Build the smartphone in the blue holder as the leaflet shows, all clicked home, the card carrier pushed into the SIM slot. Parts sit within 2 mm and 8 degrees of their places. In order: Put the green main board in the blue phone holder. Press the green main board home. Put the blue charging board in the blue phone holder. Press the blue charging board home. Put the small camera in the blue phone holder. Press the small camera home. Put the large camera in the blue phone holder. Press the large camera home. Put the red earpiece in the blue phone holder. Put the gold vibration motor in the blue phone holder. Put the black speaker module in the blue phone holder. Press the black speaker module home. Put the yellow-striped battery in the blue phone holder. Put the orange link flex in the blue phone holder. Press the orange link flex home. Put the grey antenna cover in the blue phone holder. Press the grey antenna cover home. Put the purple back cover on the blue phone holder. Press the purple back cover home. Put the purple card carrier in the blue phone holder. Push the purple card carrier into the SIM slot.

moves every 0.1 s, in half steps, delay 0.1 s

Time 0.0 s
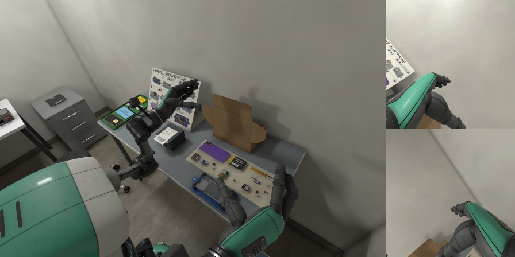C542 R512578295507517598597476497096t515488623i521606624m504606625r487607622l472604602e513651217 L488582380600497504505517402096t515512623i521394624m504394625r487393622l472396602e417666376

hold
R498494499 L498492499e508500488
R495480496e495488506 L495478496e521498468
R494464495501500498500e489476509 L494464495501500498500e525488450
R493454496e485466508 L495452496e522476445
R496446499e485456508 L497444497e522462445
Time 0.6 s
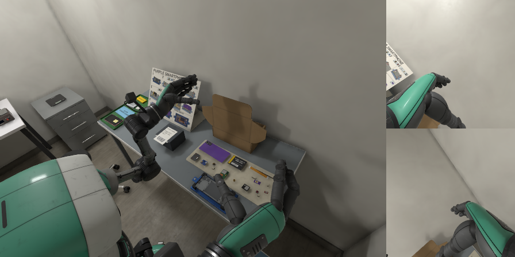C542 R512572294508516598597475497096t515488623i521606624m504606625r487607622l472604602e512648218 L487576380600496504505518402096t515512623i521394624m504394625r487393622l472396602e421665370

R498446499e485454508 L497444497e518458449
R500454500e485462502 L500454500500500500500e507462456
R502458501e483464501 L502458501e503464460
R502460501e483466501 L501458498e501462463
R500462500e482468500 L501460498e499462465
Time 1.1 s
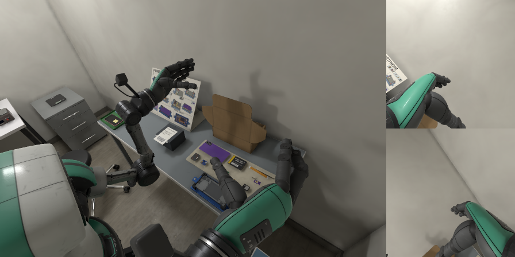C542 R511559294507517598597475497096t515488623i521606624m504606625r487607622l472604602e508636220 L487562379600496504505518402096t515512623i521394624m504394625r487393622l472396602e425654357

R500460500e483466501 L500460500e501462463
R502460501e483466504 L502460501e502462462
R503460503e483466507 L503460503e504460459
R503462503e483468507 L503462503e507460456
R503470503e482476508 L502470501e504464453
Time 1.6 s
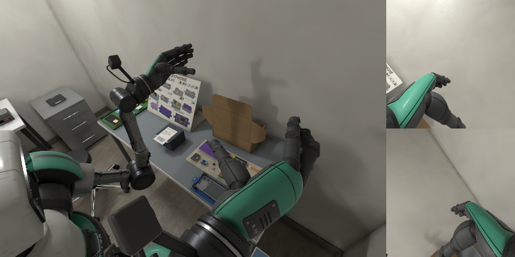C542 R512548294507517598597475497096t515488623i521606624m504606625r487607622l472604602e503627221 L487551380600496504505518402096t515512623i521394624m504394625r487393622l472396602e425643347

R503484503499500502500e481488507 L503482500499500502500e501476453
R502496501e488498508 L503496503e505488464
Re496502507 Le506498481
hold
hold
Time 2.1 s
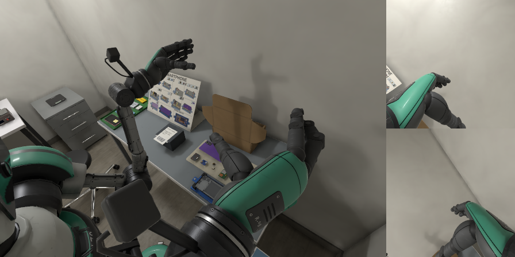C542 R512545295507517598597476497096t515488623i521606624m504606625r487607622l472604602e500624223 L488549380600497504505518402096t515512623i521394624m504394625r487393622l472396602e426638337

hold
B501500501
B506500506
B514500515
B522500524
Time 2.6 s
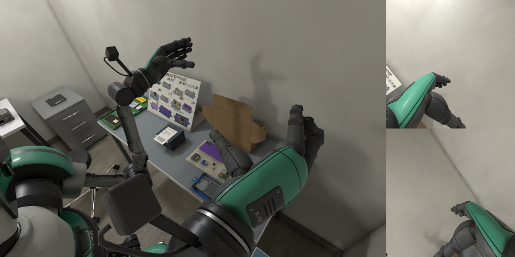C542 R512544296506517598597476498096t515488623i521606624m504606625r487607622l472604602e501624224 L487548381600496506506518402096t515512623i521394624m504394625r487393622l472396602e427637338

B529500530
B533500535
B534500537
B533500536
B530500532
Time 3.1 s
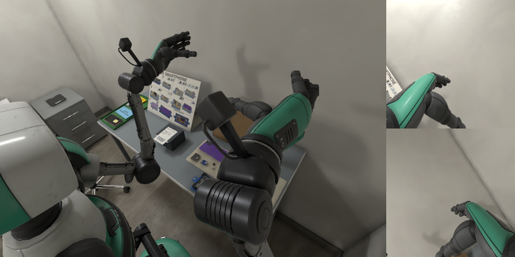C542 R522545321494517598597476510096t515488623i521606624m504606625r487607622l472604602e518624245 L487549402598497518518518403096t515512623i521394624m504394625r487393622l472396602e431637350

B525500526
L497498497 B517500518
B509500509
hold
hold
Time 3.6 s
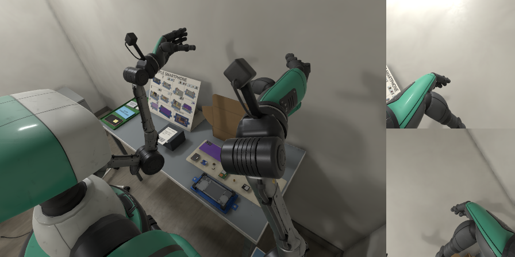C542 R526545336487517598596476517096t515488623i521606624m504606625r487607622l472604602e528624262 L485549414597497525525517405096t515512623i521394624m504394625r487393622l472396602e433637359

hold
hold
hold
hold
hold
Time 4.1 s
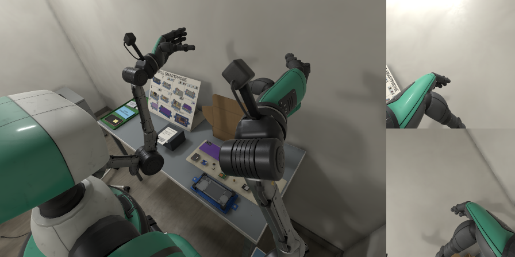C542 R526545335487517598596476517096t515488623i521606624m504606625r487607622l472604602e528624262 L484549414597497525525518405096t515512623i521394624m504394625r487393622l472396602e433637359

hold
hold
hold
E496514
E489541
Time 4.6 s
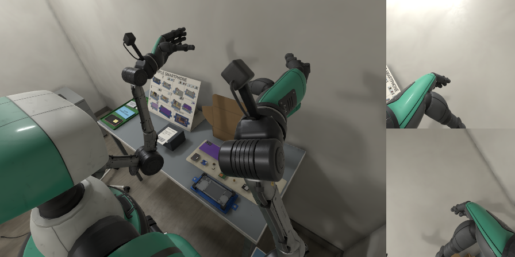C542 R526545335487517598596476517096t515488623i521606624m504606625r487607622l472604602e528624262 L484549413597497525525518405096t515512623i521394624m504394625r487393622l472396602e433637359

E479576
E471605
E467622
E467621
E472602
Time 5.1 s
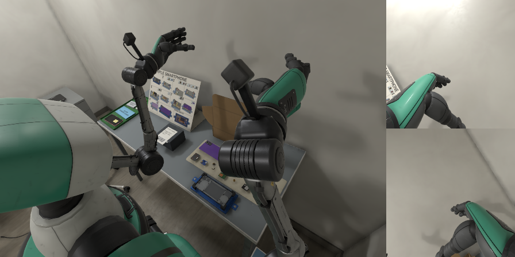C542 R526545335487517598596476517096t515488623i521606624m504606625r487607622l472604602e528624262 L484549413597497525525518405096t515512623i521394624m504394625r487393622l472396602e433637359

E481568
hold
hold
hold
hold
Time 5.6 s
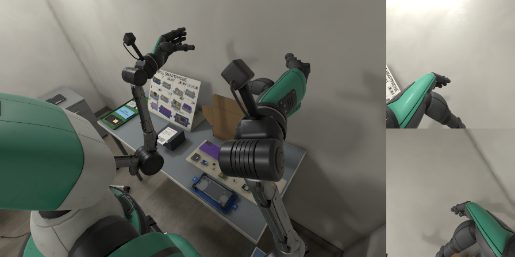C542 R526545335487517598596476517096t515488623i521606624m504606625r487607622l472604602e528624262 L484549413597497525525518405096t515512623i521394624m504394625r487393622l472396602e433637359

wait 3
Lm500503500
Li498500500m500520498r500513502l500503502
Li496500500m500547483r501546492l502524507
Li495500500m502555459r502561468l506556494
Lm503538455r502548450l507560465
Li498500500m502514469r502520459l504536454
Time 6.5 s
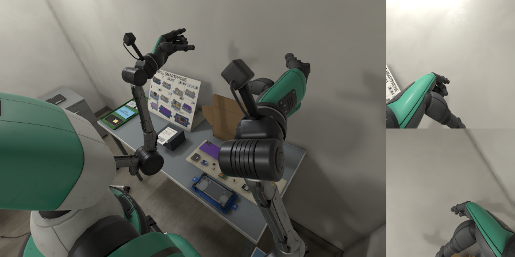C542 R526545335487517598596476517096t515488623i521606624m504606625r487607622l472604602e528624262 L484549413597497525525518405079t515512623i517394624m504442606r488441612l474426609e433637359

Ll501508468
Lm500500496l500499486
Lr500500495
Lr500499495
L503500497505502504500r500500498
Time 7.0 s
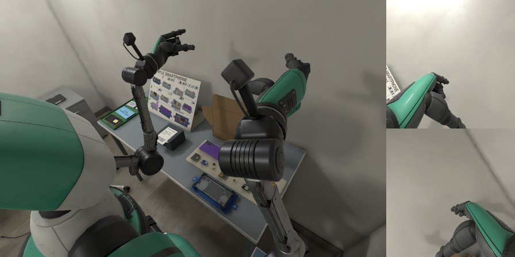C542 R526545335487517598596476517096t515488623i521606624m504606625r487607622l472604602e528624262 L484549413597497525525518405072t515512623i515394624m506456575r490461570l478461561e433637359

L507502492511504509500r500500499
L510506488516504512500
L513510485522506517500e468512525
L519514482528510522500e457512534
L523522477533512529500e452512537
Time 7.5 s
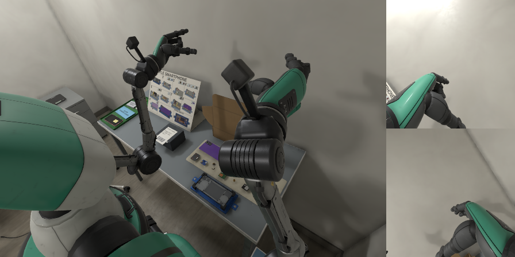C542 R526545335487517598596476517096t515488623i521606624m504606625r487607622l472604602e528624262 L487550411598503521519531407072t515512623i515394624m506456575r490460567l479461560e429639362

L526532470538514533500e442514539
L527544465542518537500e432512542
L527556463545522539500e424510542
L525568459545524542500e417504544
L523584459546526545500e408498545
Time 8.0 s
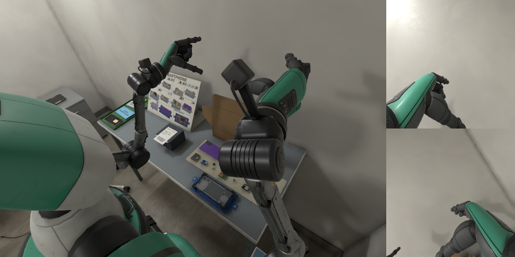C542 R526545335487517598596476517096t515488623i521606624m504606625r487607622l472604602e528624262 L494563401594531512487567427072t515512623i515394624m506456575r490460567l479461560e408642375

L517598459547530546500e401490541
L507612458546532548500e395484539
L496622459542534550500e393474534
L484630460537536548500e393464532
L472632465532538546500e393454526
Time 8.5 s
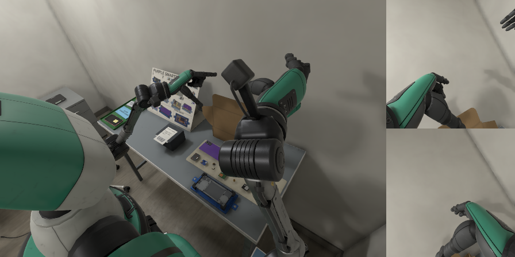C542 R526545335487517598596476517096t515488623i521606624m504606625r487607622l472604602e528624262 L496593389576565508440574468072t515512623i515394624m506456575r490460567l479461560e381637385

L458634469524538545500e398446520
L444626473521536542500e403438514
L436620476516534540500e410432509
L428610480510532538500e419426504
L424600484505528534500e428424501
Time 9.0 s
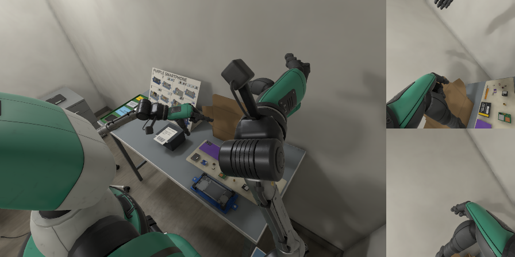C542 R526545335487517598596476517096t515488623i521606624m504606625r487607622l472604602e528624262 L484625382551586504414551503072t515512623i515394624m506456575r490460567l479461560e360625388

L421588487503522530500e437424496
L423576491500518527500e447426494
L426562494499516523500e455430490
L430552495496512520500e467434490
L437542496496508517500
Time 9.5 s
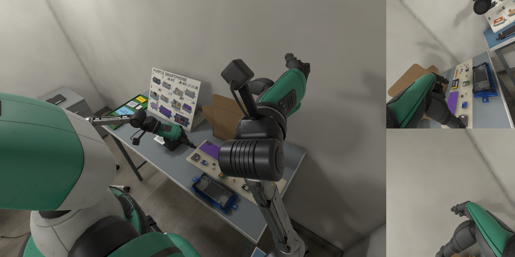C542 R525545335487517598596476517096t515488623i521606624m504606625r487607622l472604602e528624262 L463648378528596500406527523072t515512623i515394624m506456575r490460567l479461560e343604386

L446534501498506514500
L453528502498504511500
L462518501498502509500
L473514500499502507500
L483508501
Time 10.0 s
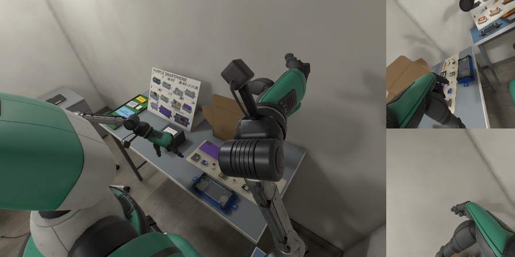C542 R526545335487517598596476517096t515488623i521606624m504606625r487607622l472604602e528624262 L448657378515599496405516527072t515512623i515394624m506456575r490460567l479461560e338589383

L492504501500500503500
hold
L500498500499500502500
L500498500
hold
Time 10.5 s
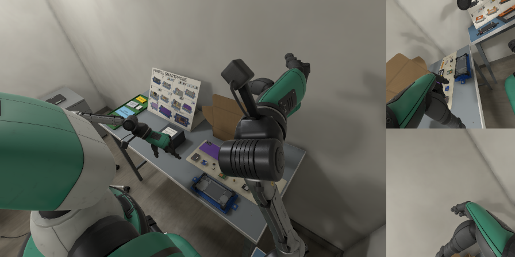C542 R526545335487517598596476517096t515488623i521606624m504606625r487607622l472604602e528624262 L446658378513599496405514528072t515512623i515394624m506456575r490460567l479461560e337588383

Rm500499500
Ri498500500m500485500r500492501l500499501
Ri496500500m500453485r500462496l502480507
Ri495500500m501445465r502438471l505448498
Rm502460454r502448450l507438471
Ri498500500m502484465r503475452l505460452
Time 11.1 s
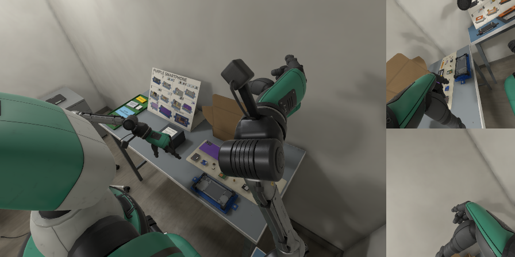C542 R526545335487517598596476517080t515488623i517606624m504560609r487565615l474578609e528624262 L446658378513599496405514528072t515512623i515394624m506456575r490460567l479461560e337588383

Rr501496474
Rl500501483
Rr500500498l501500498
R499500502r500500499l501500498
R499506507495498496500
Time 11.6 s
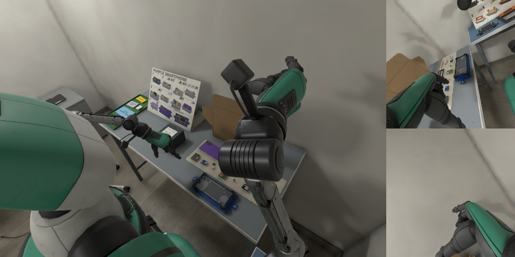C542 R526545335487517598596476517072t515488623i515606624m506544575r490540567l479538562e528624262 L446658378513599496405514528072t515512623i515394624m506456575r490460567l479461560e337588383

R496516517488494492500
R492528530482490487500l500501499e500500503
R489540543475484481500e499502507
R485554553467480477500e498500506
R480566560463474473500e499498504
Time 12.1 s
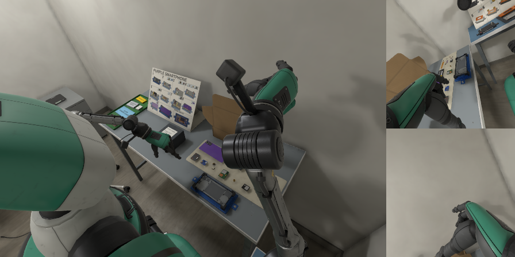C542 R524551341482531593591470527072t515488623i515606624m506544575r490540566l479539559e528624262 L446658378513599496405514528072t515512623i515394624m506456575r490460567l479461560e337588383

R477580563459468467500e499500504
R475592563458464463500e499502504
R472602563458458460500e499500504
R470614559457452458500e499500504
R468622552459446459500
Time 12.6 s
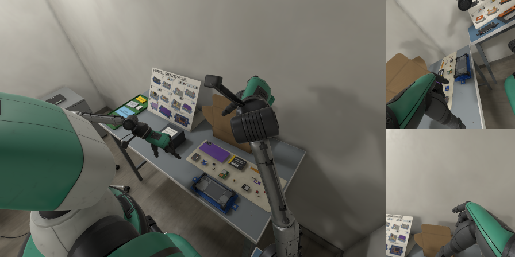C542 R517579358474573563561462569072t515488623i515606624m506544575r490540566l479539559e528624264 L446658378513599496405514528072t515512623i515394624m506456575r490460567l479461560e337588383

R468626543463442460500
R470630535466438463500e499500504
R472634526469436465500e500498503
R474632517475436468500e500500503
R478628510481438473500e497502503
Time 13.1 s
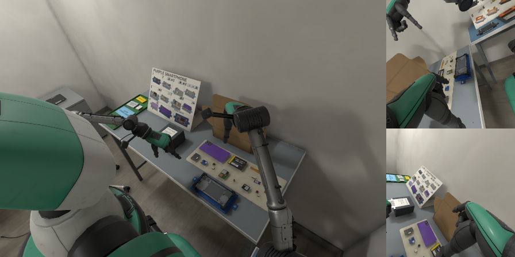C542 R510611367480595524508477597072t515488623i515606624m506544575r490540566l479539559e527624265 L446658378513599496405514528072t515512623i515394624m506456575r490460567l479461560e337588383

R482624503484440478500e497502503
R484616497487442481500e497502503
R488608492492448485500e500502503
R492596491495454488500e499502502
R496588489497458492500e499502502
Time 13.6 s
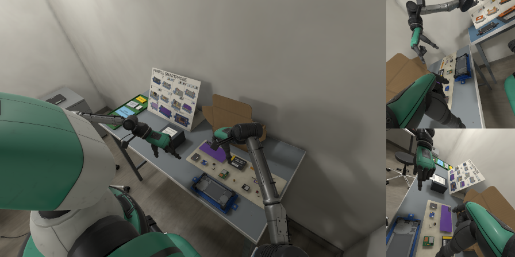C542 R506644367494600503453494588072t515488623i515606624m506544575r490540566l479539559e527624266 L446658378513599496405514528072t515512623i515394624m506456575r490460567l479461560e337588383

R496576489498464493500e499502502
R498564487500472494500e500502500
R499548489500478497500e498500499
R501534490501484498500
R500522494501490498500
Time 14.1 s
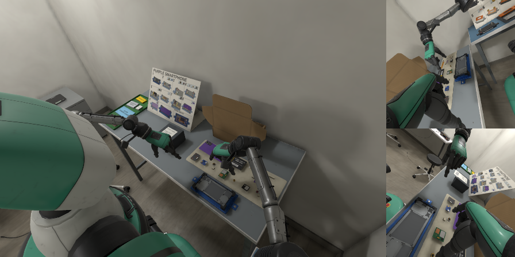C542 R506664364500600500427500568072t515488623i515606624m506544575r490540566l479539559e526625267 L446658378513599496405514528072t515512623i515394624m506456575r490460567l479461560e337588383

hold
hold
hold
hold
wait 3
R502506501t500503501i500497501 L502504501t500497501i500503501
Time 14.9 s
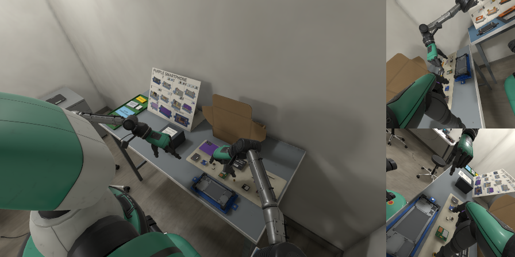C542 R506666363500600500425500566072t515488623i515606624m506544575r490540566l479539559e526626267 L446658378513599496405514528072t515512623i515394624m506456575r490460567l479461560e337588383

R502512504500498500500t500509502i500492502 L502508501t500492502i500508502
R502516507t500511501i500489501 L502512504t500489501i500511501
R502518507t500512500i500488499 L502512504t500488500i500512499
R503520508t500509497i500489493 L502512504t500491498i500511494
R503522508500500503500t500509492i500488486 L502510501t500491493i500512486
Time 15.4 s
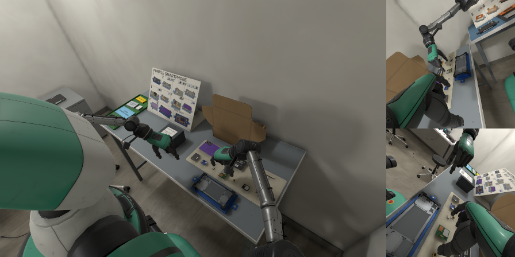C542 R506670365500600500424500566051t515501624i515591625m506544575r490540566l479539559e525627268 L446661379513599496405514527051t515499624i515409625m506456575r490460567l479461560e338591383

R503522508t500512484i500488484 L502510501t500489485i500512484
R503522508t500510485i501490489 L502510504t500490485i501510489
R502520507t501510490i501497496 L502512504t501491489i502510496
R502520507t500504496i500497499 L503512503t501489495i501510499
R502518507t500503499i500497500 L502510501t501490498
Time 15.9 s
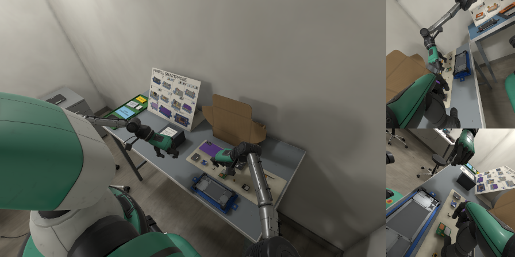C542 R507676367499600500424499566027t516518607i516575608m506544575r490540566l479539559e523629270 L447664380513599496405514527025t516483607i517428608m506456575r490460567l479461560e338594384

R503516505i500499500e500500503 L500510503t501489500i500505500
R502514504t501504499i501496499m500500498r500500498l500500499 L502510504t501493500i501504500
R502512501t501500500i500499500m500499500r500500499l500499500 L503510503t500501500i500501500
R500510500t500503499i500496499m500500499l500500499 L503510503t500503499i501505499m500500499r500499498l500499498
R498510499t500500501i500501501m500500501r500500501l500500501 L502510504t500501500i500501500m500501500r500500499l500500499
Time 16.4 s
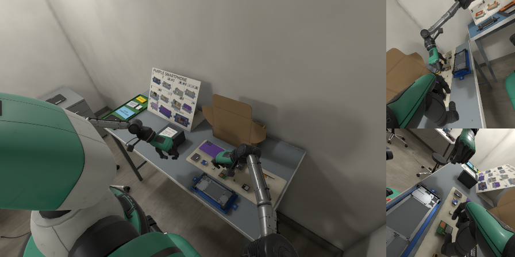C542 R508680368499600500424499566022t517521606i517571607m506543574r490540565l479539559e522629272 L448667380513599496405514527012t517473607i518435608m506456574r490460566l479461560e339597384

R498508499t500501500i500499500 L502510504t500497500m500501500
R500504500i500502501 L502510504t500499500i499500500m500500501r500500501
R502502501502500501500 L503512503t500497498i500504498m500499499r500500499l501500499
Rt500499500 L502510501t500498500i500499500m500499500r500500501l501500500
L500506500t500498500i500501500r500499500
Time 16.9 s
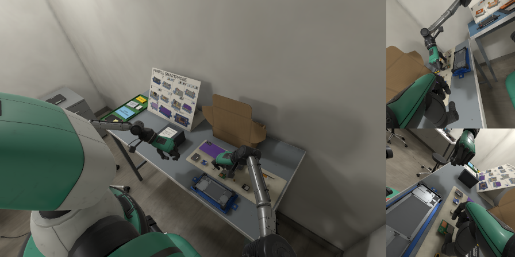C542 R508682368498600501424498566021t517522606i517572608m506544574r490540566l478539560e522630272 L448670381513599496405514527008t517471606i518439607m506456574r490460565l479461559e340600385

Li499498501r500500501l500500501
hold
Li500499500
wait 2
R500508497
R498516496
R498518496
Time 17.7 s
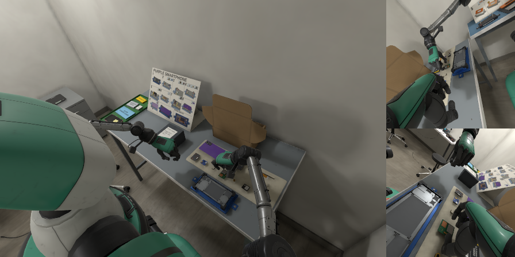C542 R508682368498600501424498565022t517521606i517572608m506544574r490540566l478539560e522630272 L448670382513599496405514527008t517469606i518437607m506456574r490460566l479461560e340600385

R498514496
R500508497
hold
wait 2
Rt500505500i500495500
Rt501510500
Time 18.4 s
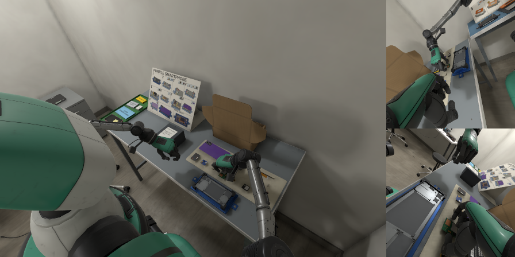C542 R507686367498600501424498566022t517521606i517572608m506544574r490540566l478539560e521632271 L448670382513599496405514527008t517469606i518437607m506456574r490460566l479461560e340600385

Ri501495500
Rt500496500
Rt500497499i501496498m500500499r500500499l500500499
Rt500500498i501495497m500500497r500500497l501500497
Rt500504499
